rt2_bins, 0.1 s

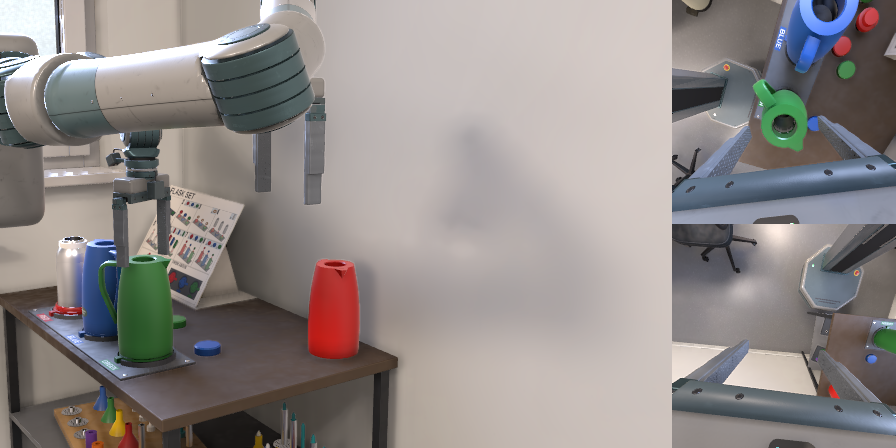R 398 -390 445, 0 0 -100, 0 100 0, 128. L 400 178 232, 0 0 -100, 87 50 -1, 124. Base. Camera -243 -1421 626, 57 80 -19, 82 -58 2

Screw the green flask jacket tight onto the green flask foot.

0 128 128 128 128 128 128 0 129 128 127 128 128 166 9 128 128 128
